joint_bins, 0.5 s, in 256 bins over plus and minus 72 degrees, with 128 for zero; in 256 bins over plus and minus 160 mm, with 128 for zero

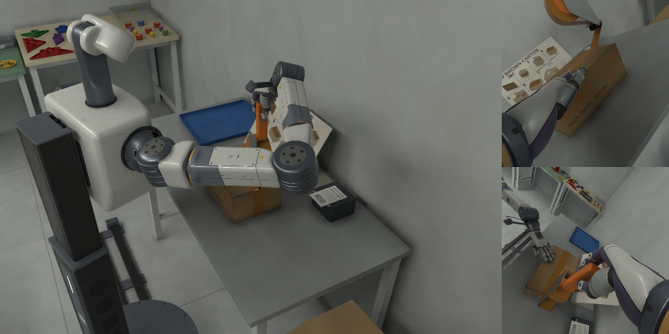R joints 106 62 -87 110 -60 63 158, 478 -163 432, 2 12 -99, 33 94 12, 16, tips 15 29 124, 23 60 125, 4 60 125, -10 43 56, -22 42 51. L joints -9 32 -29 125 31 -44 -2, 385 64 80, 17 -29 -94, -71 62 -32, 30, tips 55 -104 74, 27 -144 97, 4 -154 102, -17 -145 97, -39 -122 86. Torso joints 744. Base. Camera -411 -1052 1154, 56 58 -59, 73 -69 0

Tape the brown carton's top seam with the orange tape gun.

121 125 136 121 145 128 105 1 128 128 128 128 128 128 128 127 127 128 128 128 128 128 128 131 129 131 140 129 116 135 59 128 128 128 128 128 128 128 128 128 128 129 129 127 126 126 128 128 128 128
